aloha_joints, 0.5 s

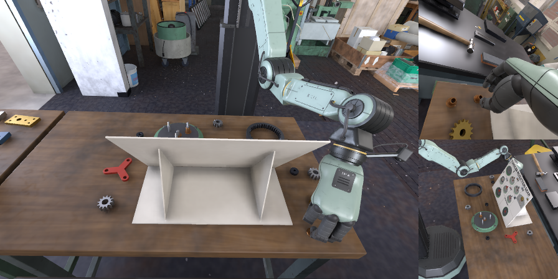R joints -19 36 72 -24 -79 40, 771 173 62, 0 0 -100, 93 -37 0, 27, tips 20 33 149, 31 79 150, 8 78 150, -14 48 80. Torso joints 670. Base. Camera 1006 -88 511, -74 -5 -68, -10 99 4
[-0.339, 0.622, 1.253, -0.418, -1.378, 0.698, 0.23, 0.020, 0.033, 0.149, 0.031, 0.079, 0.150, 0.008, 0.078, 0.150, -0.014, 0.048, 0.080, 0.670, 0.000, 0.000, 0.000]

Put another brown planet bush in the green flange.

[-0.342, 0.601, 1.215, -0.426, -1.323, 0.729, 0.23, 0.019, 0.034, 0.149, 0.031, 0.079, 0.150, 0.008, 0.078, 0.150, -0.014, 0.048, 0.080, 0.670, 0.000, 0.000, 0.000]
